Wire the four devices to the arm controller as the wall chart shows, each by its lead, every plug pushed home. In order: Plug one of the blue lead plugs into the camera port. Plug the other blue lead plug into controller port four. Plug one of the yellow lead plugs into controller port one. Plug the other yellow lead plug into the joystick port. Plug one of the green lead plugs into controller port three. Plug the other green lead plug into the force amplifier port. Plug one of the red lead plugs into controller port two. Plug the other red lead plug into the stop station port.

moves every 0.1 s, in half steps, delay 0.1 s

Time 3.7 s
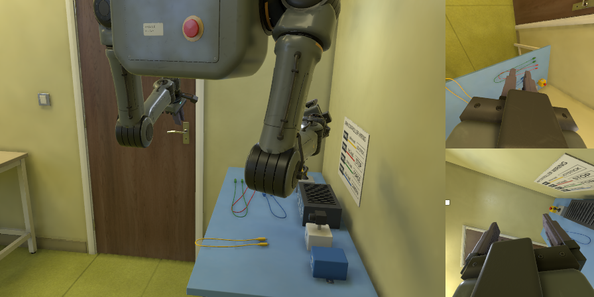C515 R586546534544497590542589483094e518551407 L463569621514582556546445570018e433554506

B499539424
B499540421
B499542419
B498543417
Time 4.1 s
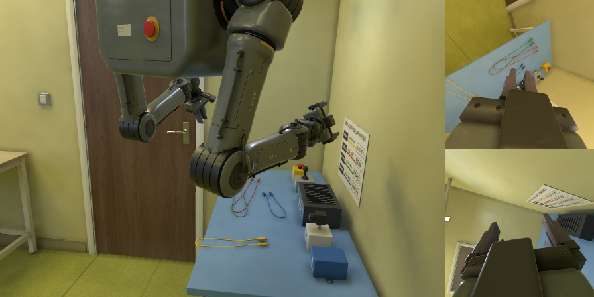C515 R587546515564497577537589473094e492551408 L489569629527582551561445556018e432554524

B498543417
B499543417
B499543416
B499542417
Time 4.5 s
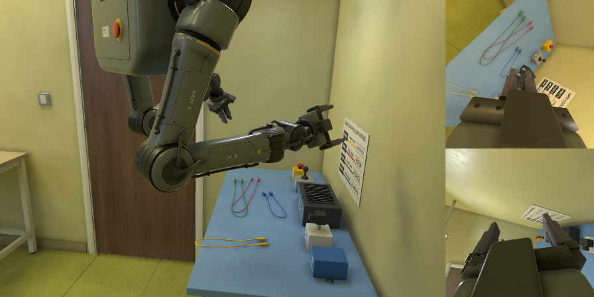C515 R584546495582497558528589465094e464551416 L517569631539582542574445539018e436554544

B499541419
B499541421
B499540423
B498538426
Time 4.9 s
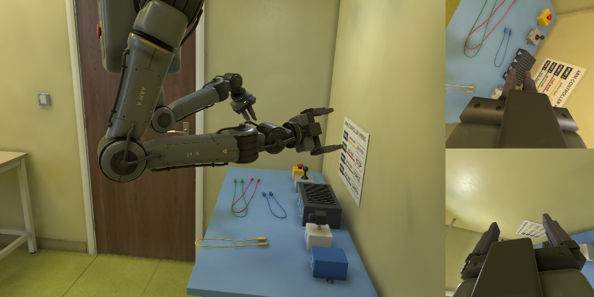C515 R576546478593497536519589459094e441551430 L544569625548582531581445520018e444554560

B498536430
B499534434
B499532438
B498529442
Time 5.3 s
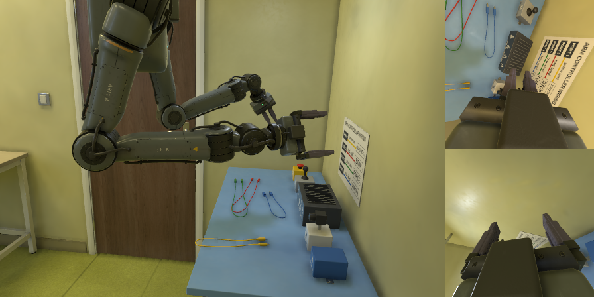C515 R567546466598497517511589456094e424551446 L565569616554582521583445504018e454554573

B498526448
B499524454
B499521459
B499518465
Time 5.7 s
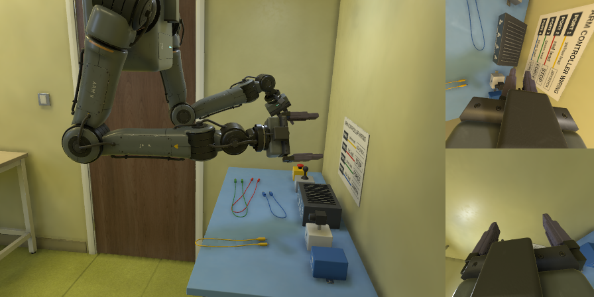C515 R559546458600497503505589455094e414551459 L578569607556582514583445492018e463554580

B499514472
R500500500 B499511479
B499508485
B499504492
